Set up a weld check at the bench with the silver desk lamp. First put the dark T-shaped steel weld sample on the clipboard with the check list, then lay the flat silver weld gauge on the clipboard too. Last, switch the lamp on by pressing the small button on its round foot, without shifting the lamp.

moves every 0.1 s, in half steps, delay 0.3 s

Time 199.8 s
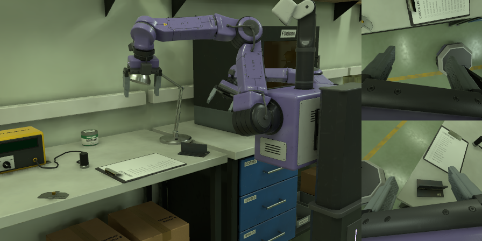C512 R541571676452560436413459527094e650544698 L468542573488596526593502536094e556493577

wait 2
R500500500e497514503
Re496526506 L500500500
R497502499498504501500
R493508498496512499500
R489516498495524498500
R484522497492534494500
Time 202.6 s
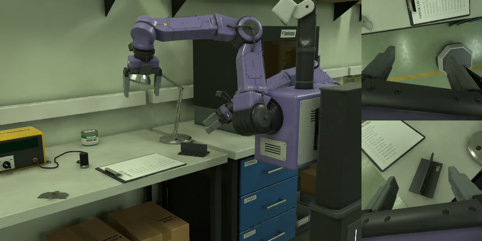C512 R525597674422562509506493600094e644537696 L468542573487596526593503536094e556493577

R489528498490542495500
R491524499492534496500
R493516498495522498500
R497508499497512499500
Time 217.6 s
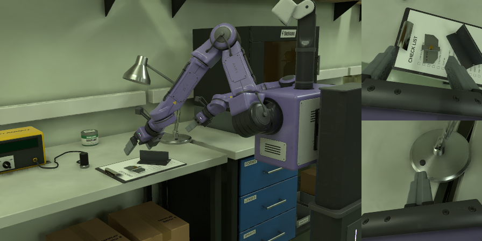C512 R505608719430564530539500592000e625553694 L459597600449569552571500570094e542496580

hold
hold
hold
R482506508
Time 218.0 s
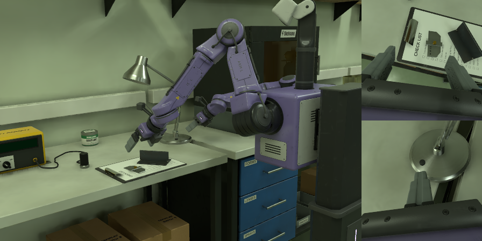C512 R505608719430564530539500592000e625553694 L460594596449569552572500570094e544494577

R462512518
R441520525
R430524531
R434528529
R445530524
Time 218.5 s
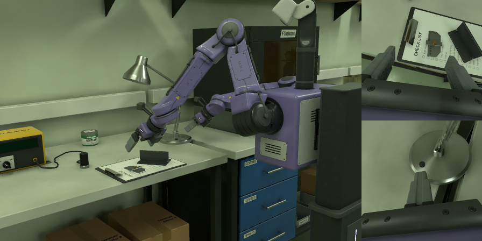C512 R502609721430564530539500592000e619555692 L460594596449569552572500570094e544494577

R465532516
R482530508
R493528505
R498524501
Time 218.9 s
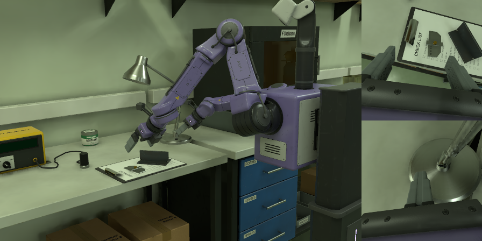C512 R490615726430565530539500592000e607563684 L460594596449569552571500570094e544494577

hold
hold
R500506500
R500506500500500500500
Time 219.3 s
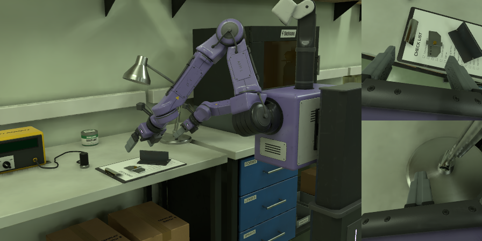C512 R489618727430564530539500592000e605566682 L460594596449569552572500570094e544494577

hold
hold
hold
R506482498
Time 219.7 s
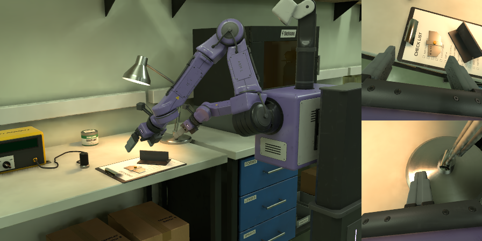C512 R489618726429564530539500592000e606566683 L460594596449569552572500570094e544494577

R515458495
R539434484
R570426471500500500533
R594426461
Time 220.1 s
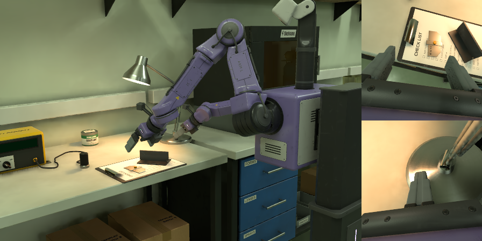C512 R490617726429564530539500592000e607564684 L460594596449569552572500570094e544494577

R607430454500500500540
R609436453499500498540
R605440455499500498540
R588450461497500499522
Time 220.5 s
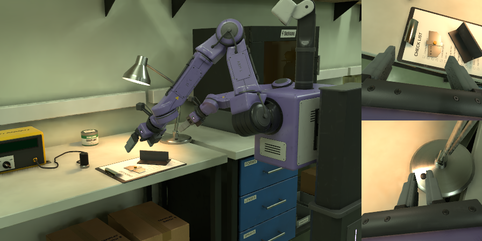C512 R503603721429564531540500592043e624551693 L460594596449569552572500570094e544494577

R568460470
R540476482
hold
R505498496
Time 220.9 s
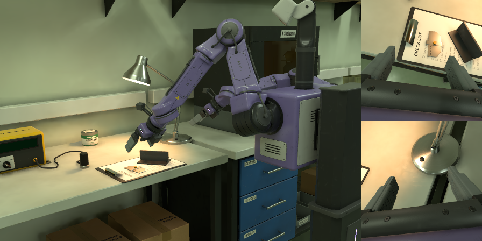C512 R518595714429564531540500592094e640542697 L460594596449569552572500570094e544494577

hold
hold
hold
hold
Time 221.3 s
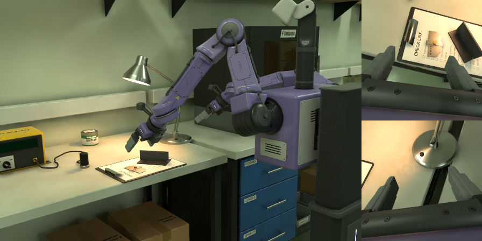C512 R521593713429564530540500592094e643541697 L460594596449569552572500570094e544494577

hold
hold
hold
hold
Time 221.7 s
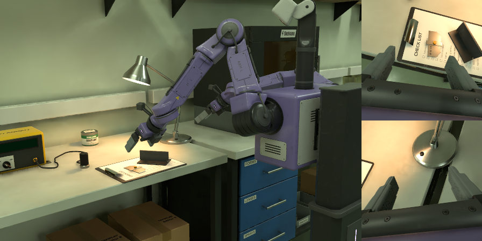C512 R522593713429564530540500592094e643541697 L460594596449569552572500570094e544494577

hold
hold
hold
hold
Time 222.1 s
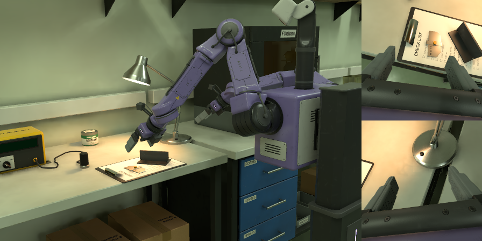C512 R522593713429564530540500592094e643541697 L460594596449569552572500570094e544494577

done
